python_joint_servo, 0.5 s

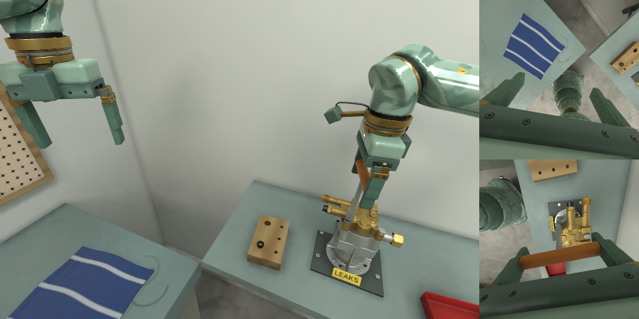R joints 117 54 -100 99 -116 116 -61, 477 -295 1127, 0 0 -100, 92 -39 0, 104. L joints 133 33 -110 77 161 -122 83, 516 221 1239, 0 0 -100, 0 -100 0, 110. Torso joints 355. Base. Camera 149 -10 1413, 84 -9 -54, -11 -99 0
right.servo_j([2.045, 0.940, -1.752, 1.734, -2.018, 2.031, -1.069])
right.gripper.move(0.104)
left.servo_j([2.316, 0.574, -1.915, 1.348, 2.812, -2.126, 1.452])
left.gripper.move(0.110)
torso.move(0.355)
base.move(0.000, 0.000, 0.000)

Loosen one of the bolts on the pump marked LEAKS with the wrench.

right.servo_j([1.954, 0.948, -1.627, 1.731, -2.107, 2.117, -0.005])
right.gripper.move(0.093)
